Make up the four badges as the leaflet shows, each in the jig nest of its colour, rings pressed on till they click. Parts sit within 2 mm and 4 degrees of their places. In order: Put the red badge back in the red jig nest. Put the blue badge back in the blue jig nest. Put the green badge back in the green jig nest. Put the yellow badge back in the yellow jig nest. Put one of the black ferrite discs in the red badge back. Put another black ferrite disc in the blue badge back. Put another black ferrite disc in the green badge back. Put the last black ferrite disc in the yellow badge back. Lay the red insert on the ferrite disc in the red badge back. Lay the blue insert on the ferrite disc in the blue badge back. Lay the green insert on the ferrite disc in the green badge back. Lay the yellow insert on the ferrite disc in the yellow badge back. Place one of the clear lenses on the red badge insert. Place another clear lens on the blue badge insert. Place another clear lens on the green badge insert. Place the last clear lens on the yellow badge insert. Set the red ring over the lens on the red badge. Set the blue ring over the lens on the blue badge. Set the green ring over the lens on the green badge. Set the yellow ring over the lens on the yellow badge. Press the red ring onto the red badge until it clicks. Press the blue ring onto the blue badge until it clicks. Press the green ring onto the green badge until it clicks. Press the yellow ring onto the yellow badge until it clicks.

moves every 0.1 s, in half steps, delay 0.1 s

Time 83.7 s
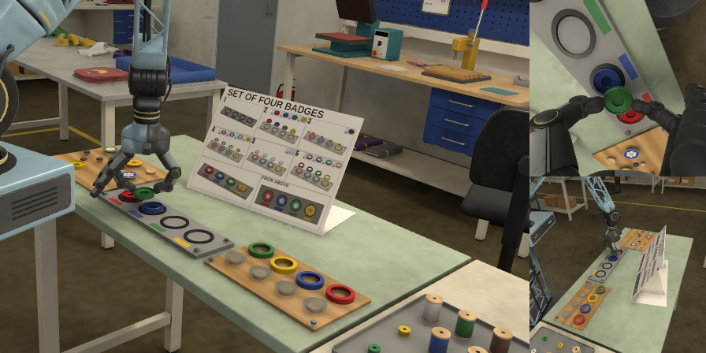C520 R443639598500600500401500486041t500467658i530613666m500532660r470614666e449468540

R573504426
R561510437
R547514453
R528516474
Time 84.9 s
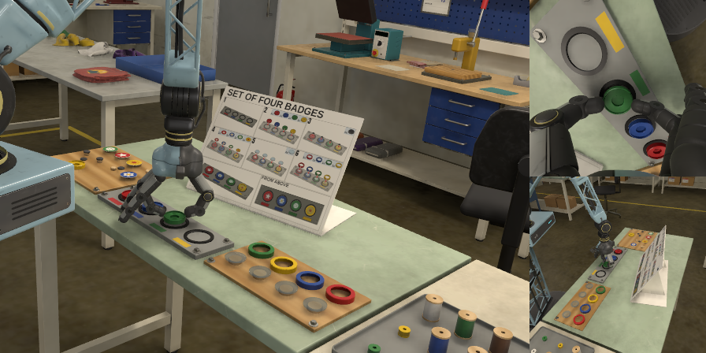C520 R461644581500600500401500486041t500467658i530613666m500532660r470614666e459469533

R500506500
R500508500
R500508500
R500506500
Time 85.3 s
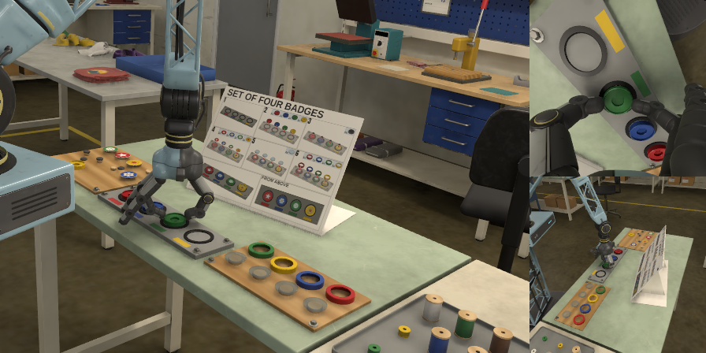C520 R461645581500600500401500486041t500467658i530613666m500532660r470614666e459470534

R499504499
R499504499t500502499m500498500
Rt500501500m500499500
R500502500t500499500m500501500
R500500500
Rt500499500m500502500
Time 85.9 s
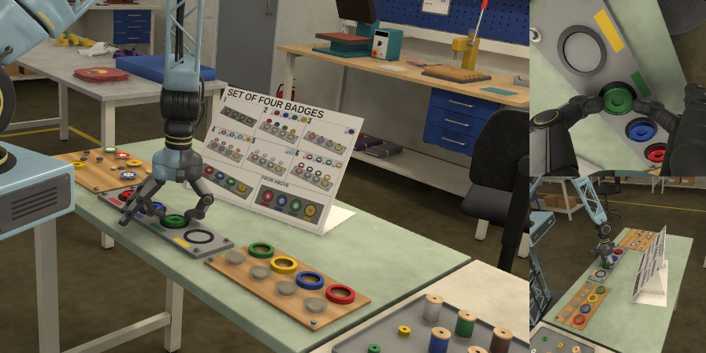C520 R461646581500600500401500486043t500466658i530613666m500532660r470614666e459470535

R500498500t500498500
R500496500t500496502i500503498m500504503r500503498
Rt500496502i500507495r500507495
Ri500508493m500502502r500508494
Ri500506494r500507494
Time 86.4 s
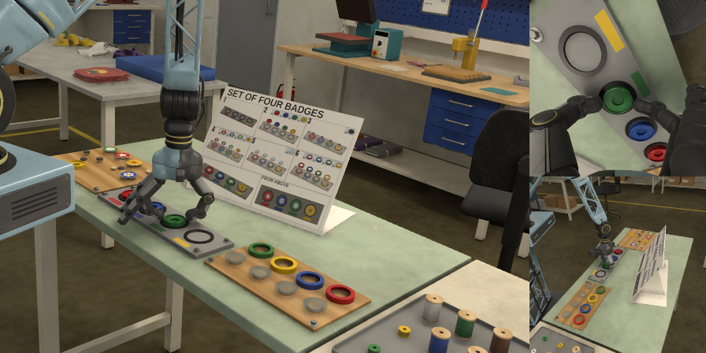C520 R461645581500600500401500486050t500463660i530618663m500536662r470618662e459470534

Ri500505496
R501498499r500503497
R501488499
R499476501t500498502m500502502
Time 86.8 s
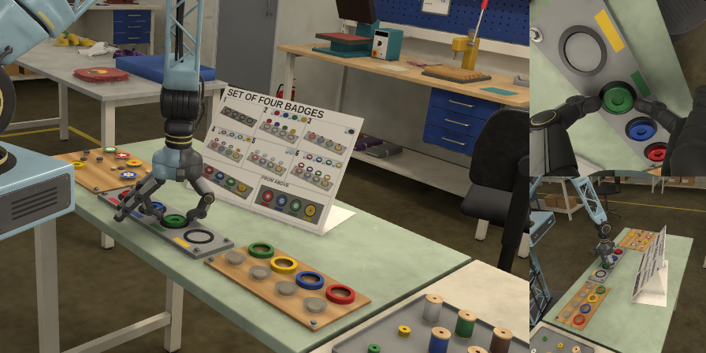C520 R461645581500600500401500486051t500462660i530624657m500536662r470623658e459470534

R488474511t500499502m500502503
R477478522
R458486542i500500499
R441490560
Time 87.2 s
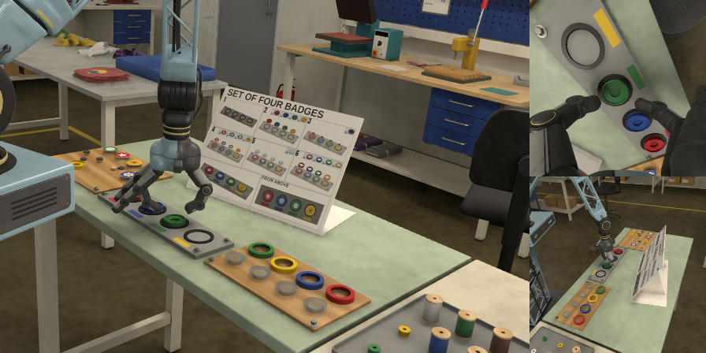C520 R457640584500600500401500486054t500461662i530624658m500538665r470624657e455467534

R428496573i500501499
R422500578t500499500
R420500578
R420498578
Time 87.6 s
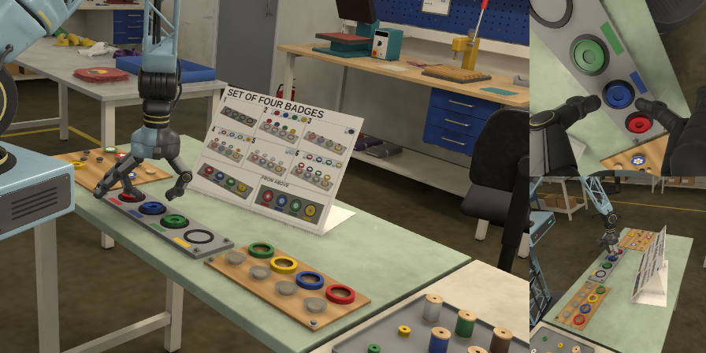C520 R444639598500600500401500486054t500461663i530625656m500538665r470624657e448469542

R421498580
R422500578
R421500580
R421500580
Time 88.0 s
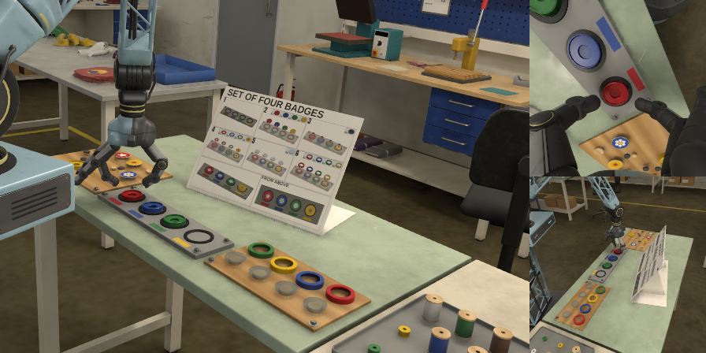C520 R426639615500600499401500486055t500460663i530625657m500538665r470624657e439473552

R422500578
R422500578
R421498580
R420500578
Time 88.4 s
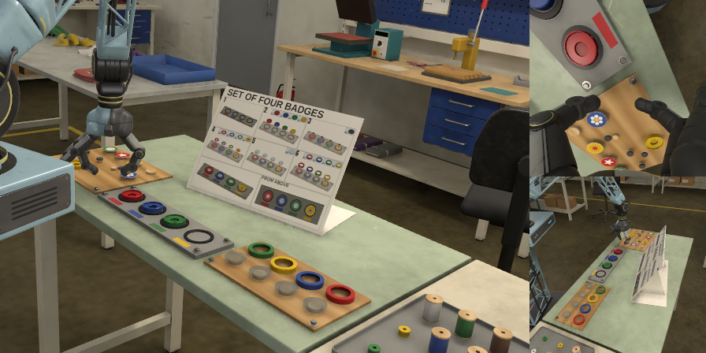C520 R407639635500600499401500486055t500460663i530625657m500538665r470624657e427482565

R421500580
R422500578
R430502571
R439504563
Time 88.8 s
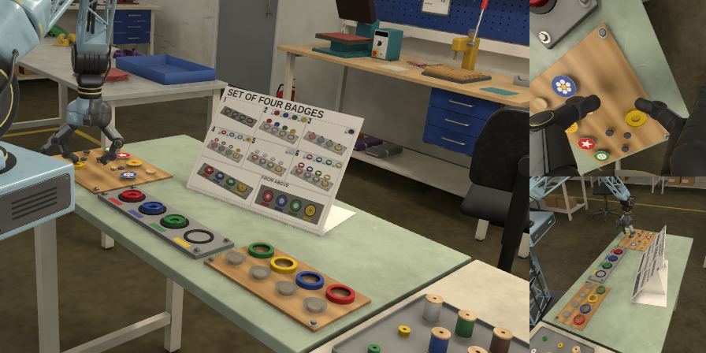C520 R389639652500600499401500486055t500460663i530625657m500538665r470624657e417492574

R453506547
R469506529
R482506516
R493504510
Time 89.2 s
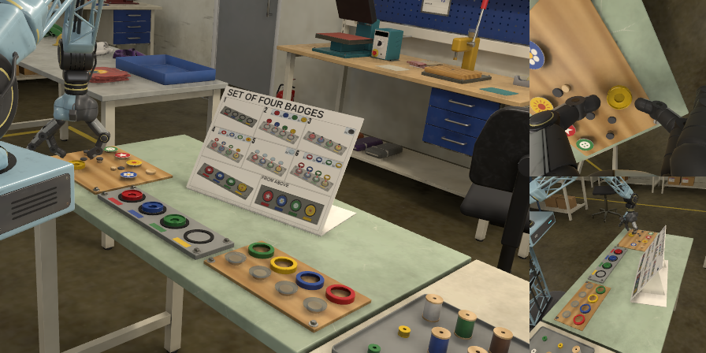C520 R380641661500600499401500486055t500460663i530625657m500538665r470624657e412498578

R498504504
R499502501
hold
hold
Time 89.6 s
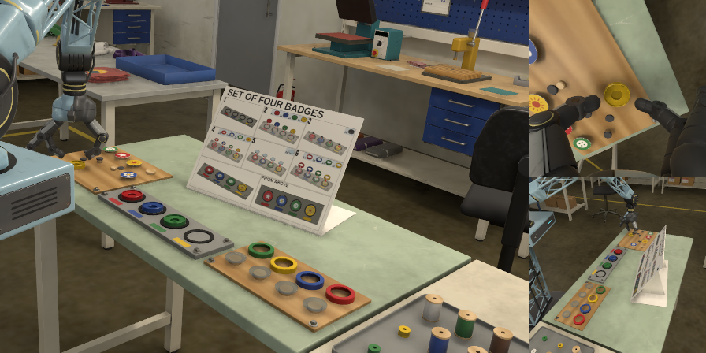C520 R379641662500600500401500486055t500460663i530625657m500538665r470624657e411498578

hold
R501502499
R501506499
R501508501
R501510501
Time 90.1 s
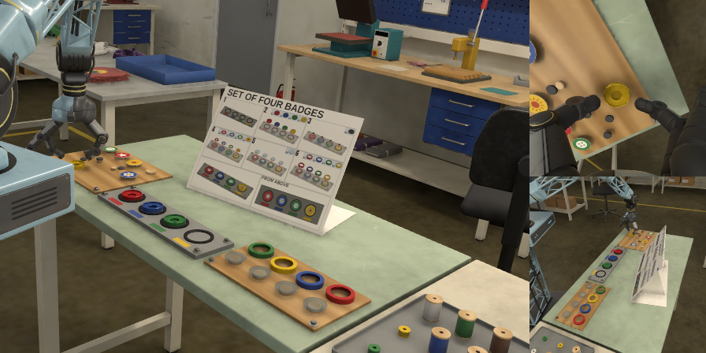C520 R379642662500600500401500486055t500460663i530625657m500538665r470624657e411498578

R500510500
R500510500
R500508500
R500508500
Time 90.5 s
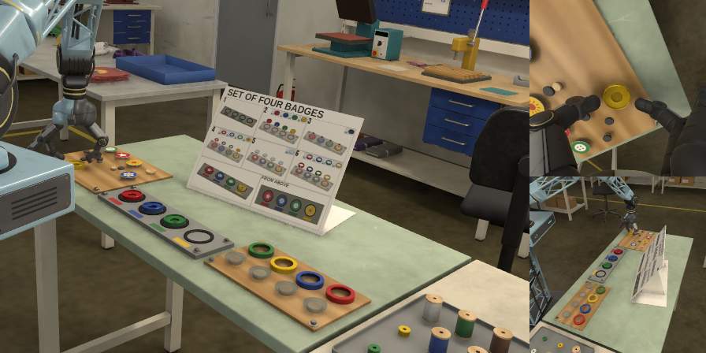C520 R379644662500600500401500486055t500460663i530625657m500538665r470624657e411500579

R500508500
R501508499
R501508499
R500506500
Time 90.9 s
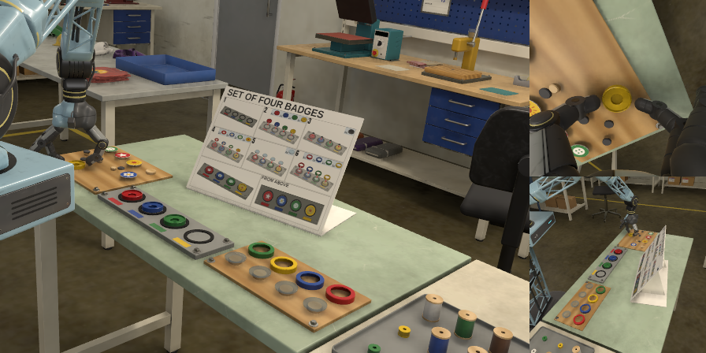C520 R379646662500600500401500486055t500460663i530625657m500538665r470624657e411501580

R500504500
R500504500
R501506499
R500506500
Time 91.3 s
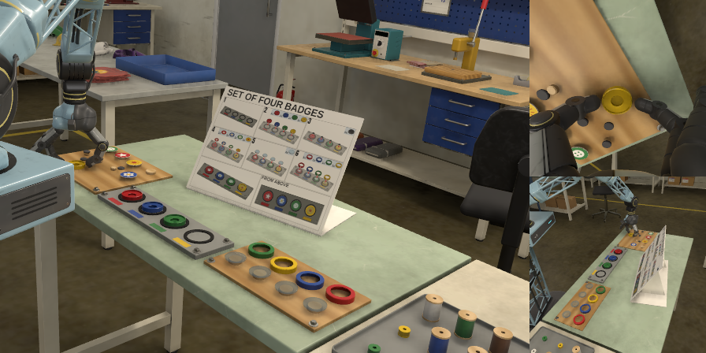C520 R380647662500600500401500486055t500460663i530625657m500538665r470624657e411502580

R500498500t500499501
hold
R500500500
hold
hold
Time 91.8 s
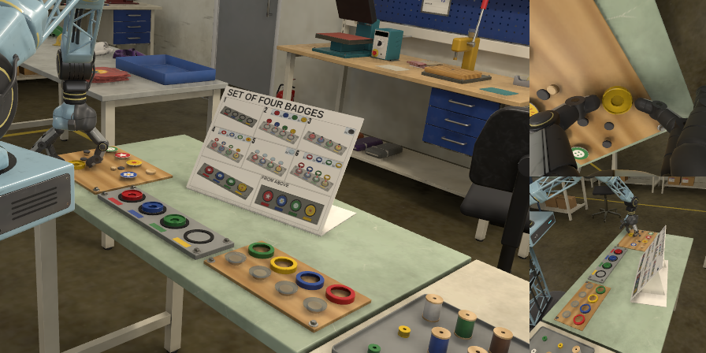C520 R380647662500600500401500486055t500459663i530625657m500538665r470624657e411502580

hold
R499498499t500503498m500499500
R496498498t500503499i500497503m500497499r500497503
R497498500i500493506r500495504
Rr500494505
Rt500501496i500503498m500499496r500503498
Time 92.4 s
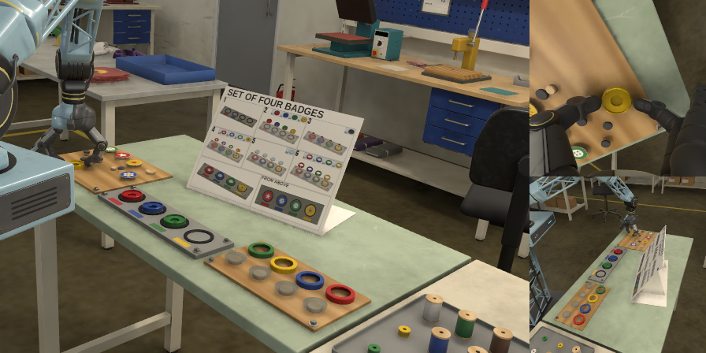C520 R379647662500600500401500486051t500462662i530620661m500536664r470621660e411502580

Rt500503496m500497496
Rt500503497m500497497
Rm500496499
Rt500502500m500496499
Rm500494499
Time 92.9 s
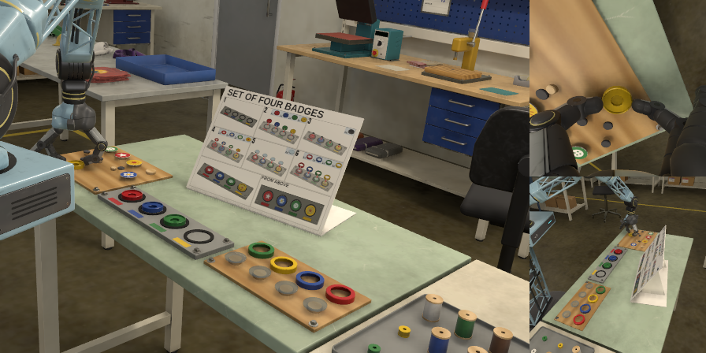C520 R379647662500600500401500486043t500465657i530624657m500532661r470624658e411502580

Rt500498501m500499499
Rt500499501i500496503m500498499r500498501
Rt500500499i500494505r500497503
Ri500494505m500498499r500497503
R500496500i500495504m500498500r500499501
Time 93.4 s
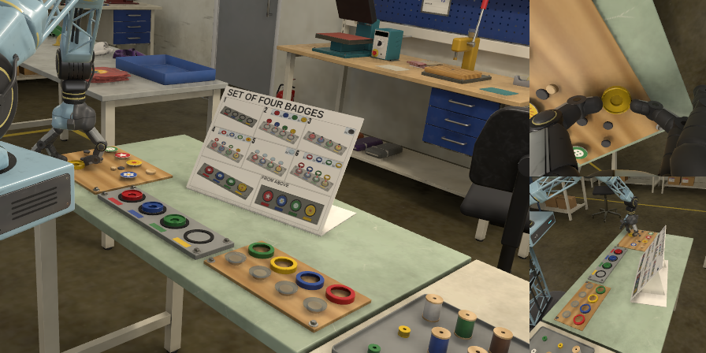C520 R379647662500600500401500486042t500464658i530621660m500529660r470620661e411502580

R500494500i500495504
R501490499i500496503
R501486499
R500482500i500498501
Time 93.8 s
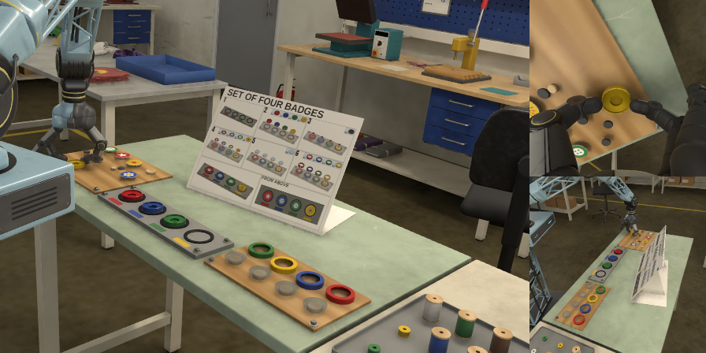C520 R379646662500600500401500486042t500464658i530615665m500529660r470619662e411501580

R499482499m500498499
R500488500i500499501r500499500
hold
R500500500r500499500
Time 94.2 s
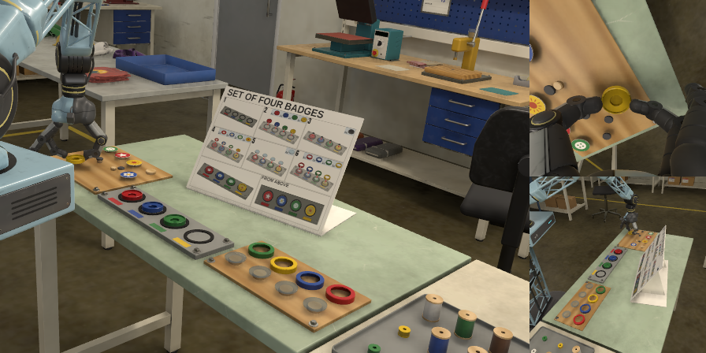C520 R379642662500600500401500486042t500464658i530613666m500529660r470617663e411499579

Rr500496503
R500498497
R507492493
R516486485
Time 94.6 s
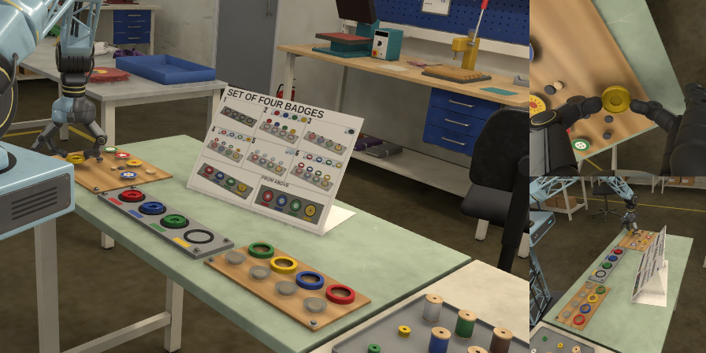C520 R379642662500600500401500486042t500464658i530613666m500529660r470614666e411498578

R532484467
R550486451
R564492434
R573496426
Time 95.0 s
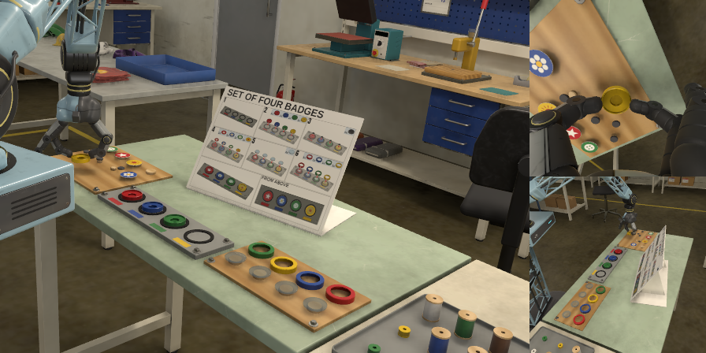C520 R387639654500600500401500486042t500464658i530613666m500529660r470613666e418490572

R576498423
R575498422
R575500422
R576500423
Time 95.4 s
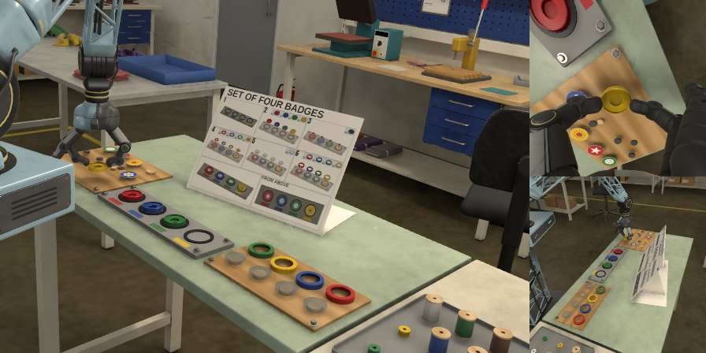C520 R402639639500600501401500486042t500464658i530613666m500529660r470613666e425482566

R576500423
R576500423
R578498422
R576500420
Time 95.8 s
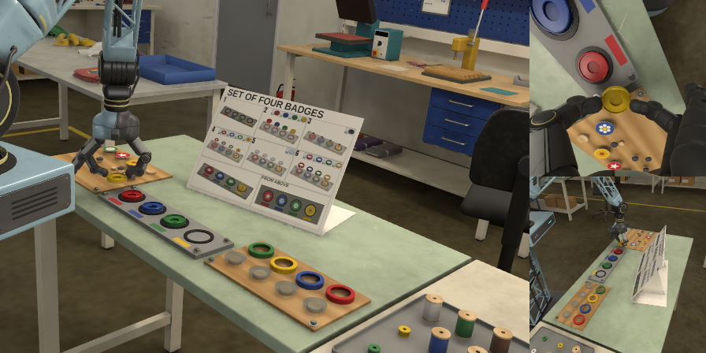C520 R421639620500600501401500486042t500464658i530613666m500529660r470613666e437474554

R576500423
R576500423
R576500423
R575500422
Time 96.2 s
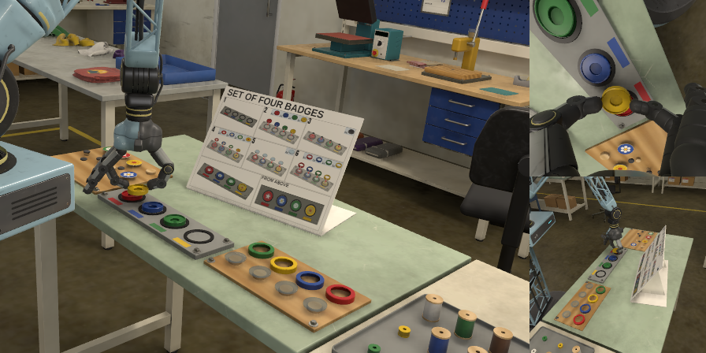C520 R435639605500600500401500486042t500464658i530613666m500529660r470613666e444470546

R575500422
R576500423
R576500423
R576500423
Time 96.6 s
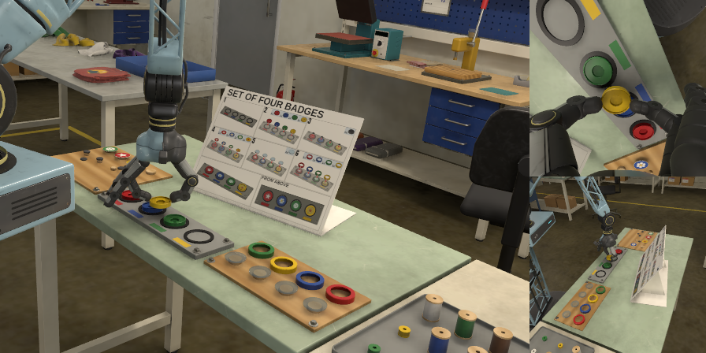C520 R454639586500600500401500486042t500464658i530613666m500529660r470613666e456466532

R575502425
R572504427
R560508438
R547512453
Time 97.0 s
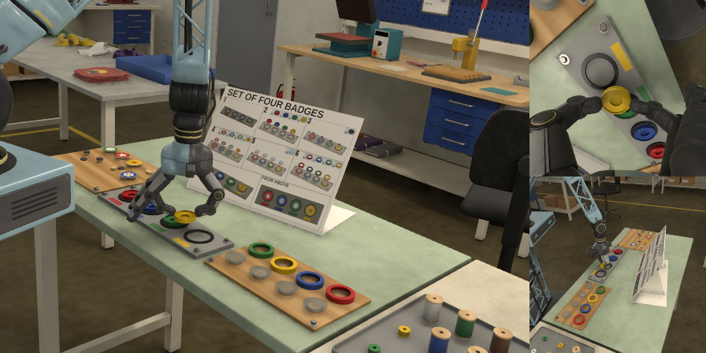C520 R468640571500600500401500486042t500464658i530613666m500529660r470613666e463465523

R526516473
R512516486
R504512496
R500508500
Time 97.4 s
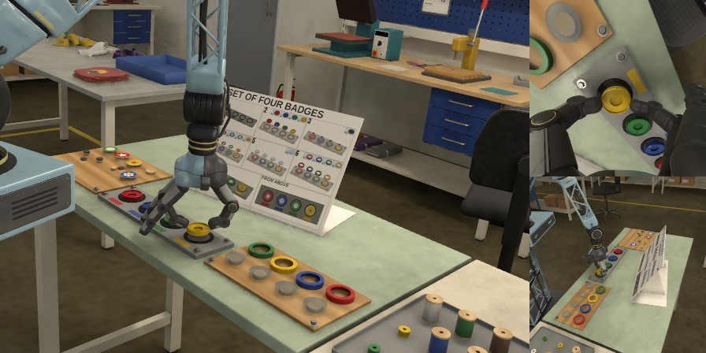C520 R475643564500600500401500486042t500464658i530613666m500529660r470613666e468467520

hold
hold
hold
hold
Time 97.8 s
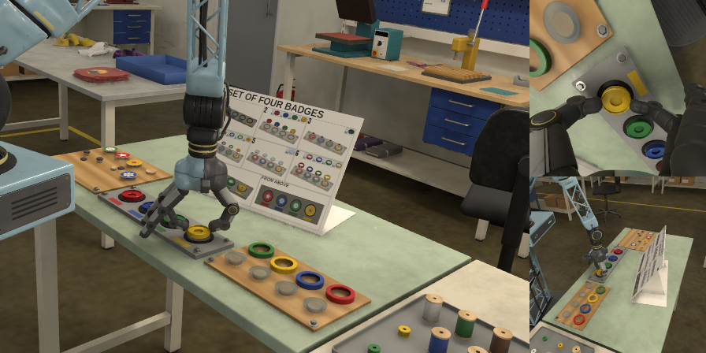C520 R475644564500600500401500486042t500464658i530613666m500529660r470613666e468467521

R501502501
R501504501
R500506500
R500508500
R500508500
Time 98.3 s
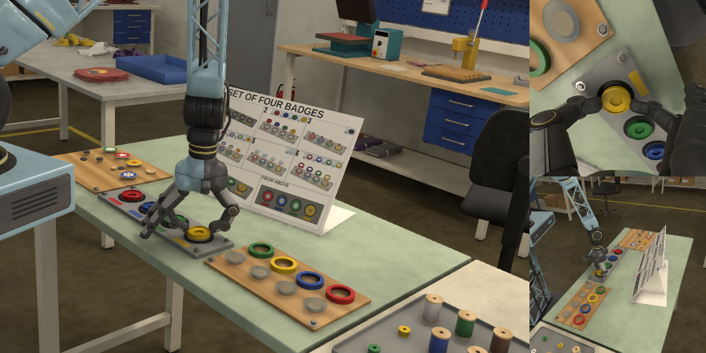C520 R475645564500600500401500486042t500464658i530613666m500529660r470613666e468468521

R500506500
R500506500
Rt500501500
Rm500499500
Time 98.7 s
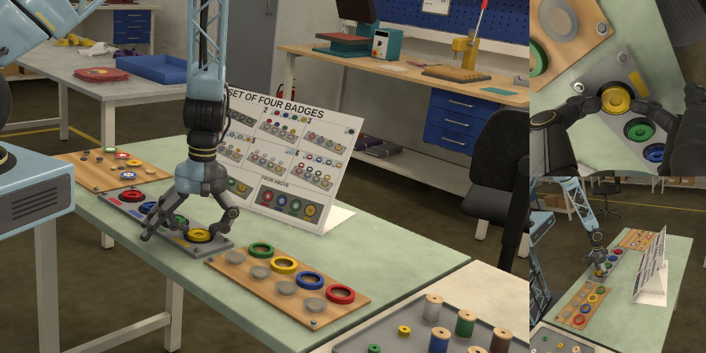C520 R475646565500600500401500486042t500463658i530613666m500528659r470613666e468469523

Rt500500501m500501500
R500500500
R500498500t500499501m500502500
Rt500499502
R500498500t500497504m500503500
Rt500498504
hold
Rt500501500i500505496m500504503r500505496
Rt500501498i500508494r500508494
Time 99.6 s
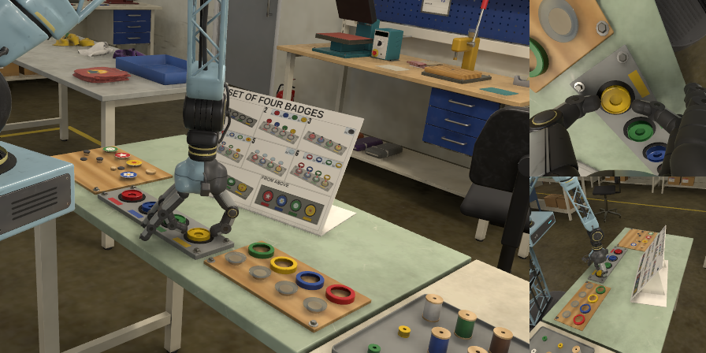C520 R475646565500600500401500486049t500461662i530614666m500533660r470614665e468469522

R500498497i500509493r500509493
R500488497t500500499
R499478501t500503497i500505496m500499498r500504496
R491476511500502500500t500506497m500495498
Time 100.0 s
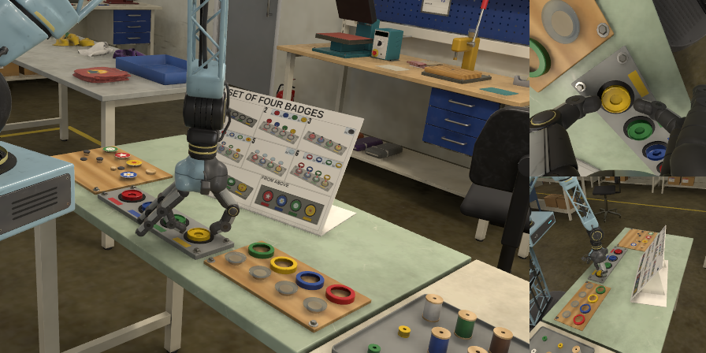C520 R475643564500600500401500486050t500462660i530623658m500535662r470623659e467467520

R482482522500506500500t500509498m500492499
R468490541500508500500t500510499m500490500
R451494559501510501500m500495500
R441496574499510501500t500506500m500495500
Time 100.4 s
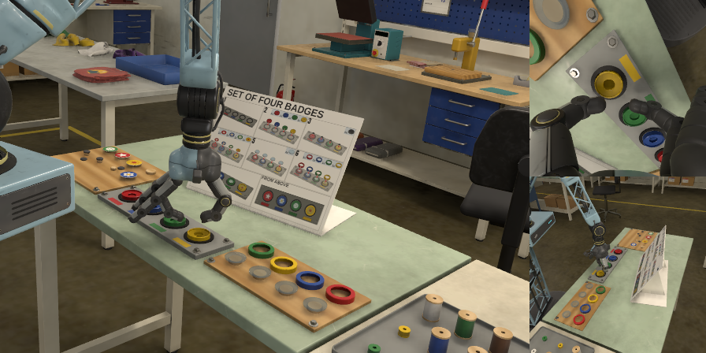C520 R469640573500600500400500492030t500472658i530625657m500526660r470624657e463466525

R434498581499510501500t500503500m500496500
R432500586500512500500
R434500584501512501500t500498500m500499500
R436500587501512501500t500500499i500498502m500497499r500498502
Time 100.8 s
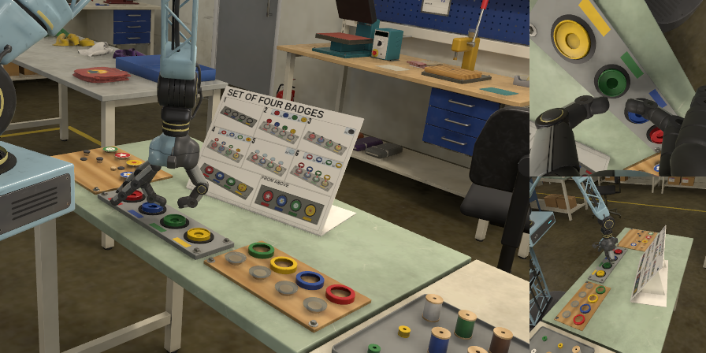C520 R454640591499600500400499501025t500474658i530625657m500522660r470624657e454469537

R439500587501514501500t500500499i500499500m500499500r500501500
R438500589500514500500m500499499
R438500589500514500500t500502500i500502498m500501500
R441498589501514501500
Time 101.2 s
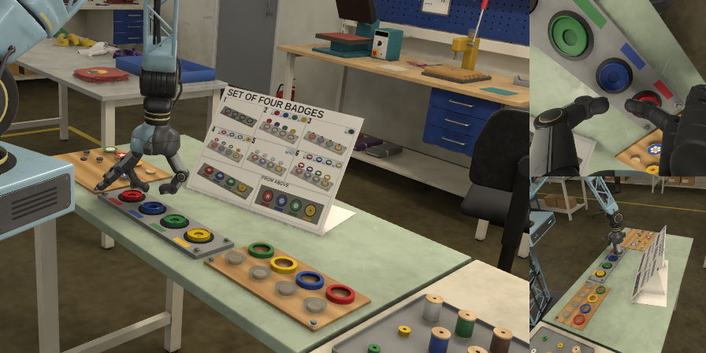C520 R440640611499600500401499511023t500475657i530620661m500521660r470625656e446473548

R442500590501514501500
R445500590501514501500
R443500592501514501500
R448500593503514500500
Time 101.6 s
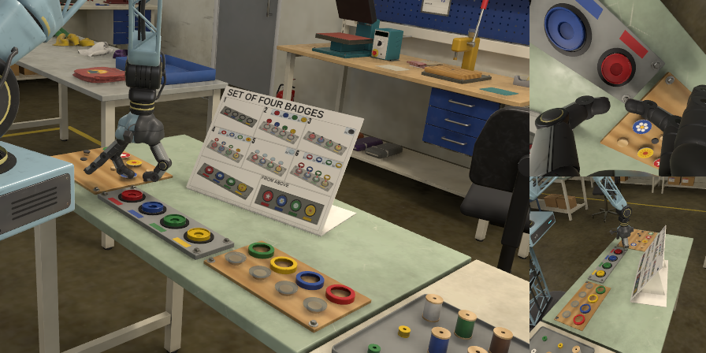C520 R428640631497600500403497522022t500476657i530622659m500522660r470625657e438480559

R447500593501514499500
R449500595500514500500
R452500595501514501500
R462502585503512500500i500503497
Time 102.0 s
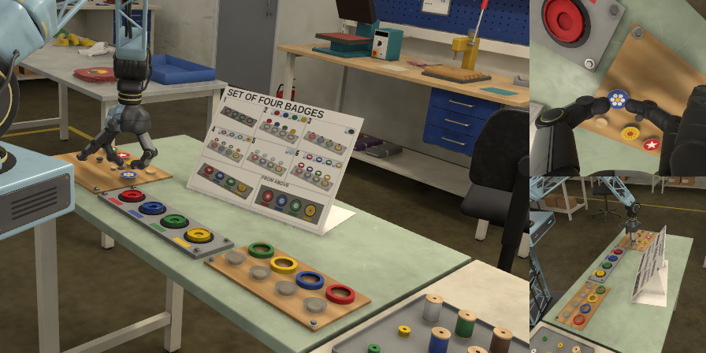C520 R417640651497600500406497533022t500476657i530622659m500522660r470625657e429490569

R468504574503510500500
R477506554501510501500
R488508534501510501500
R494506517503508500500
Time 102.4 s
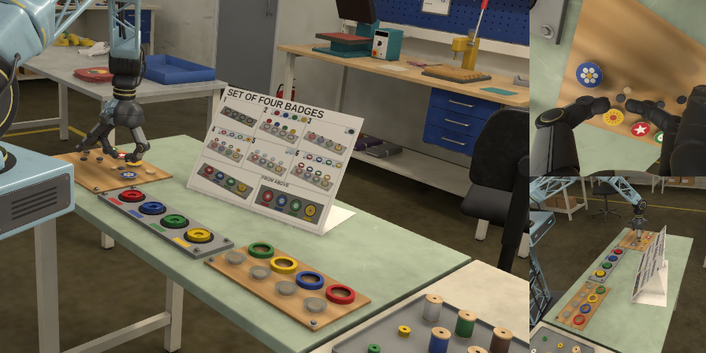C520 R411642664497600500408497540022t500476658i530622659m500522660r470625657e425498575

R497502508503506500500
R498502504501504501500
R501504501
hold
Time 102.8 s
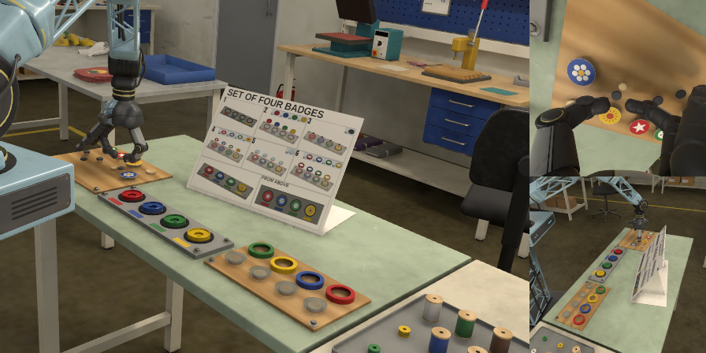C520 R410642665496600501410496543022t500476658i530622659m500522660r470625657e424499576

R500500500
hold
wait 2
R501504501
R501508501
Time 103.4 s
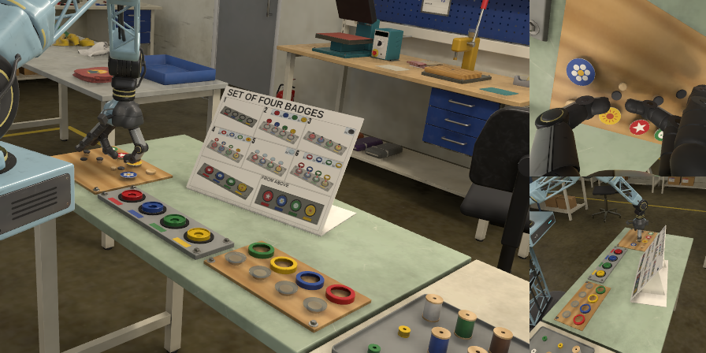C520 R410643665496600502410496543022t500476658i530622659m500522660r470625657e424499576

R501512501
R501510501
R500510500
R500510500
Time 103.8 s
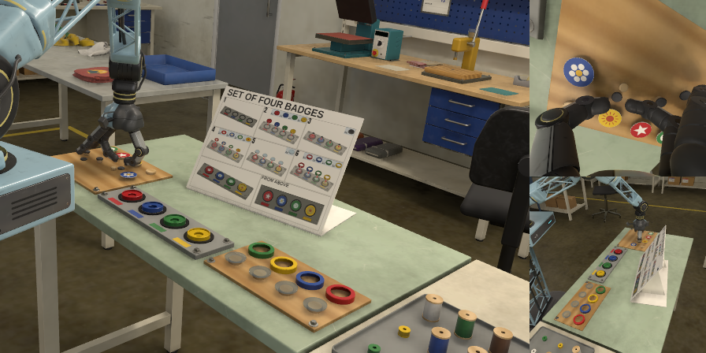C520 R411645666496600502410496543022t500476658i530622659m500522660r470625657e424501577

R500510500
R500510500
R501510499
R501510499
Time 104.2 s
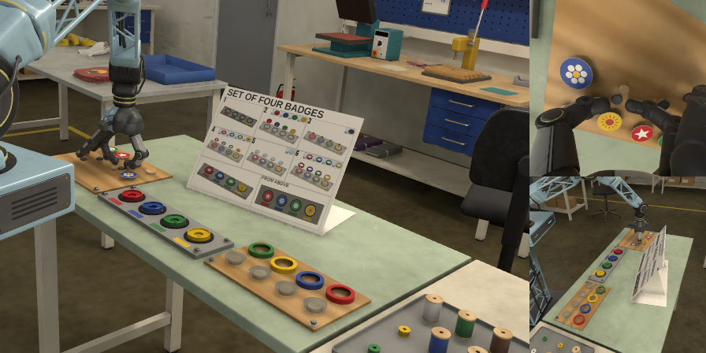C520 R411648666496600502410496543022t500476658i530622659m500522660r470625657e424502577

R500508500
R499506499
R499506499
R500506500
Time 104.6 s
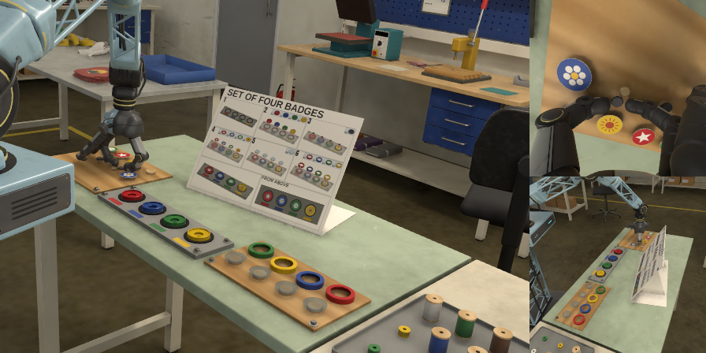C520 R411649666496600502410496543022t500476657i530622659m500522660r470625657e424503578

R500498500t500500501
hold
hold
hold
hold
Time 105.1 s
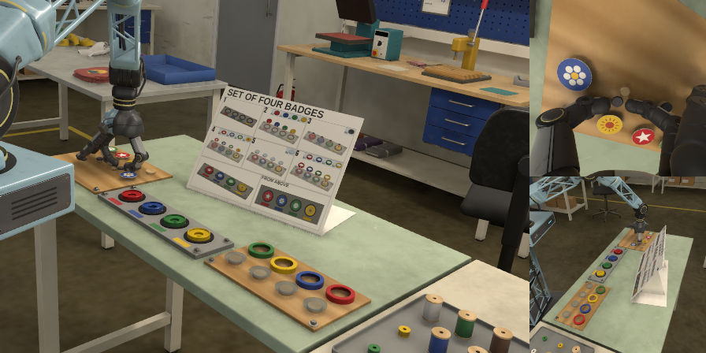C520 R411649666496600502410496543022t500476658i530622659m500522660r470625657e424503578

hold
R500502500t500503500i500503497m500498500
Rt500505500m500495500
hold
Rt500504500i500503497m500495500
R499496499t500503500m500495500
R499488499t500498500m500499500
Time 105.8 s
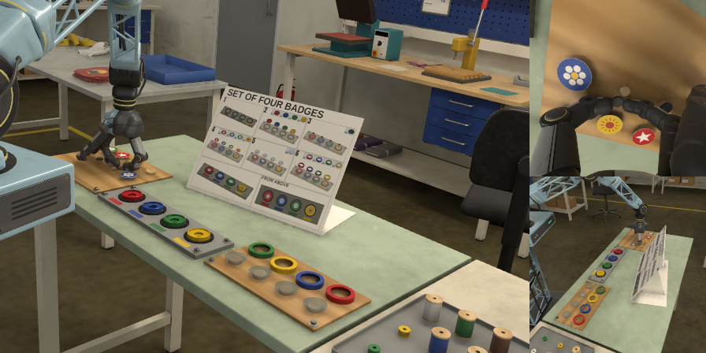C520 R411649666496600502410496543013t500481658i530621660m500517660r470625657e424503578

R500480500t500499499i500502498m500498498r500498502
R503476500i500501499r500496503
R503484500t500502499i500500499m500498499r500496504
R500494500i500500499r500496503
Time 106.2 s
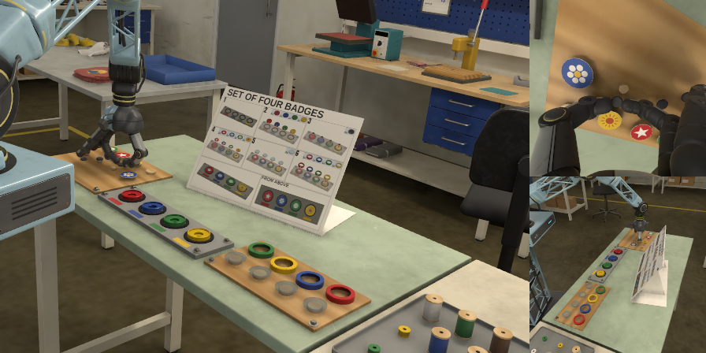C520 R411645666496600502410496543013t500480658i530619662m500516659r470622659e424500576

Ri500501499r500495504
hold
R501498499r500497502
R501490499500494500500
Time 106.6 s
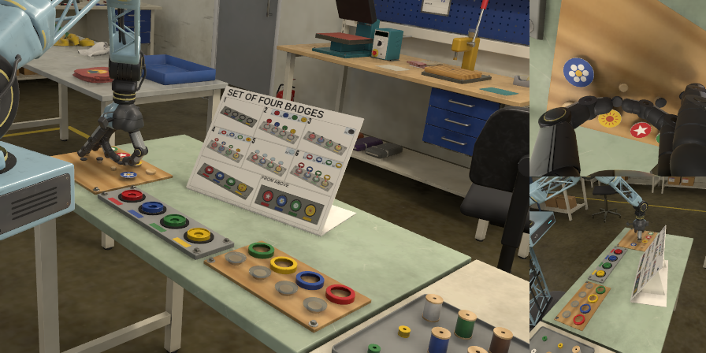C520 R411645666496600502410496543013t500480658i530616665m500516660r470617663e424500576

R500482494500488497500
R501480475500486497500
R500484453500484500500
R508488430500480500500
